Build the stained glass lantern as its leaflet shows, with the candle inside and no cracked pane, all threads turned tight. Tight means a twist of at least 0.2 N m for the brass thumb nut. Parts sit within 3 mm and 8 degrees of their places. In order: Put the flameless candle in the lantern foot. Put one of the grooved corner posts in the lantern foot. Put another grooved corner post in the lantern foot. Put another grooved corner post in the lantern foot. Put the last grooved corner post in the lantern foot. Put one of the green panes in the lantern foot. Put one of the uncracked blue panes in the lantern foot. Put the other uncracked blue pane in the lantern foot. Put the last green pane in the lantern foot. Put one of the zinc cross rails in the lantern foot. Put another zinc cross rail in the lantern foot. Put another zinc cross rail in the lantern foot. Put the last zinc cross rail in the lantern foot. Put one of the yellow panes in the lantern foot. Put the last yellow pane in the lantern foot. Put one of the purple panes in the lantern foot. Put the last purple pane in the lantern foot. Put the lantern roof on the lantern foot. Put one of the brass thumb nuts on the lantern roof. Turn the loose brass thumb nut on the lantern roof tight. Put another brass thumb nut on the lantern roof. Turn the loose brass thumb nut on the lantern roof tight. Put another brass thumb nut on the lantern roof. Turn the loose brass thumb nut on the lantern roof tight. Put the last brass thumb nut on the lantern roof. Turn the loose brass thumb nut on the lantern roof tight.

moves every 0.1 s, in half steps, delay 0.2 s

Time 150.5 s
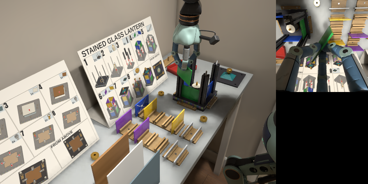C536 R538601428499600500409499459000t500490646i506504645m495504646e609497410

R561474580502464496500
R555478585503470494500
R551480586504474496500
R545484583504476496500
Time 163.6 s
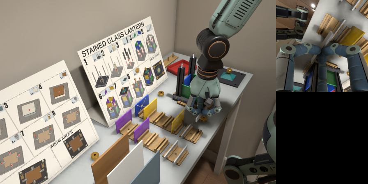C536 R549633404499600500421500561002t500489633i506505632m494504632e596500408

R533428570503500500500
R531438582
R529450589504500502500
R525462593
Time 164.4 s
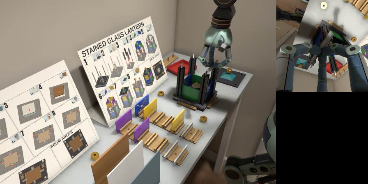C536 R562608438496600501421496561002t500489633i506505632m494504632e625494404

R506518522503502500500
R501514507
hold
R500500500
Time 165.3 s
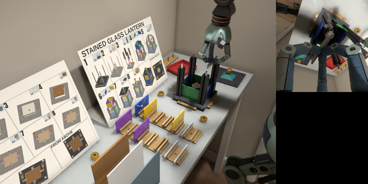C536 R564610446496600504421494561002t500489633i506505632m494504632e622494404

R501522499
R501518499
R500514500
R499512501
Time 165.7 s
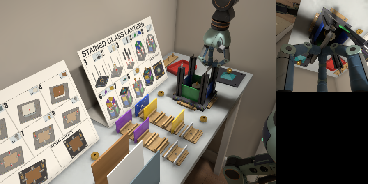C536 R564614446496600504421494561002t500489633i506505632m494504632e619494406

R500510500
R500506500
hold
hold
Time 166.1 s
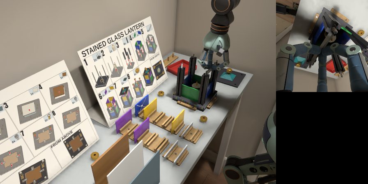C536 R564617446496600504421494561002t500489633i506505632m494504632e618495407

R500514500
R500530500
R500546500
R500554500
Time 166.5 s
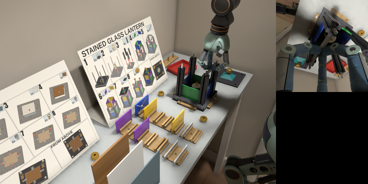C536 R564618446496600504421494561002t500489633i506505632m494504632e616495408

R500552500
R500546500
R500534500
R500522500
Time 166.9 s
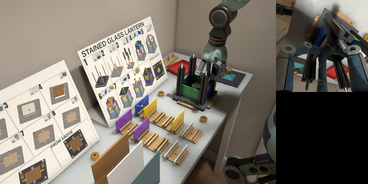C536 R564630447496600504421495561002t500489633i506505632m495504632e608497414

R500512500
hold
hold
Rt500503498i496497497m504497497
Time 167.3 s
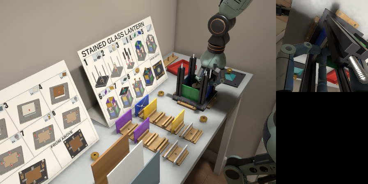C536 R564635447496600504421494561002t500489633i506505632m495504632e604499417

Rt500499500i499500500m501500500
Rt500498500i502501500m498501500
Rt500496500i504502500m496502500
Rt500495500i506503500m493504500
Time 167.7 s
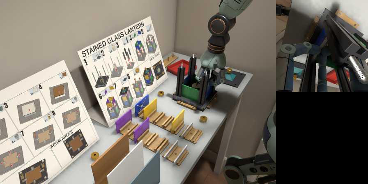C536 R564635447496600504421494561003t500488633i507505632m494505633e604499417

Rt500495500m494503500
Rt500499500i504502501
Rt500501500
Rm499500500
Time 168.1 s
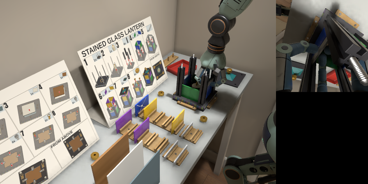C536 R564635447496600504421494561015t500482633i512508632m488508632e604499417

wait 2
R500482500
R500462500
R501442499
R500426500
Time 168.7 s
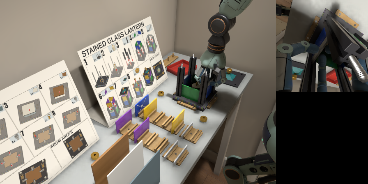C536 R564634447496600504421494561016t500484633i513508633m487508632e605498416

R499416501
R500416500
R500428500
R497450497
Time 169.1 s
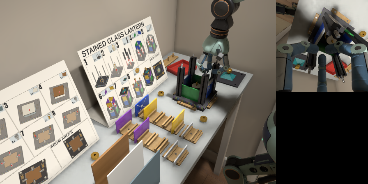C536 R564618447495600504421494561016t500484633i513508633m487508632e617495408

R494474484499500499500
R490494468
R486510448497500497500
R478518431
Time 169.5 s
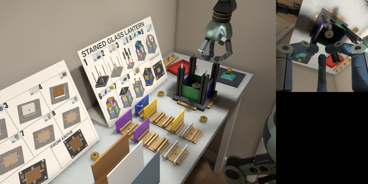C536 R564607445495600504421494561016t500484633i513508633m487508632e625494403

R473522417497498497500
R471526408494500497500
R468530408496500498500
R463536412496500498500
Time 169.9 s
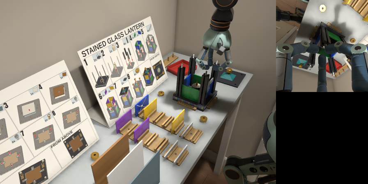C536 R560610430498600503421497561016t500484633i513508633m487508632e625494405

R460542414
R457548420497500500500
R456552424
R453556427
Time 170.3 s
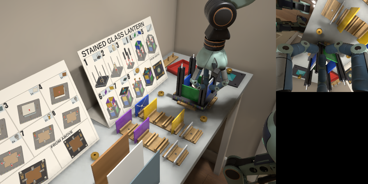C536 R552617411500600501421499561016t500484633i513508633m487508632e615495408

R453560430
R450562429
R450560432
R452562432
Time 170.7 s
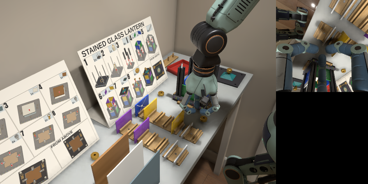C536 R542629395500600501421500561016t500484633i513508633m487508632e596500405

R458556438
R462548446
R471536462
R480524475
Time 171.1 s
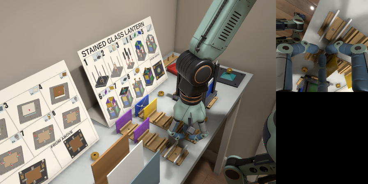C536 R532642380500600501421500561016t500484633i513508633m487508632e579509398

R492510488
R497502497
R500500500
hold
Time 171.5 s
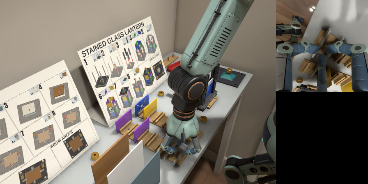C536 R527648374500600501421500561016t500484633i513508633m487508632e573514394

R500502500
R501510501
R503520503
R503526503
R500524500
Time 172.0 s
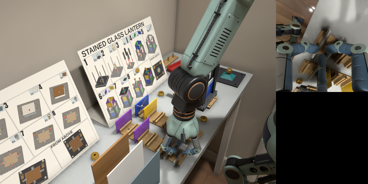C536 R527649374500600500421500561016t500484633i513508633m487508632e572515394

R500514500
R500504500
hold
Rt500505500i496497500m504497500
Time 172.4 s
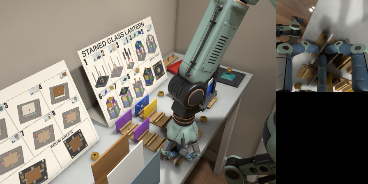C536 R527653374500600501421500561016t500484633i513508633m487508632e569517394

hold
Rt500505500i496497500m504497500
Rt500505500i495497500m504497500
Rt500499500i500500499m504497500
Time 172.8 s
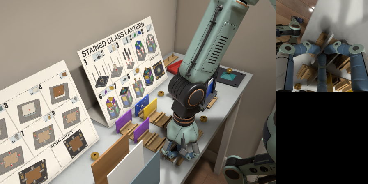C536 R528653374500600500421500561009t500488633i511506633m490506633e569517394

Ri500500499m505497499
Rm505497499
Rt500505497i496497498m502498497
Rt500508496i493496496m503497496
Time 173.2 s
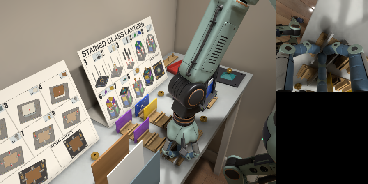C536 R528653374500600500421500561006t500487633i509506632m493504633e569517394

Rt500509495i491495494m505495494
Ri493495495
Rt500507496
Ri494495495
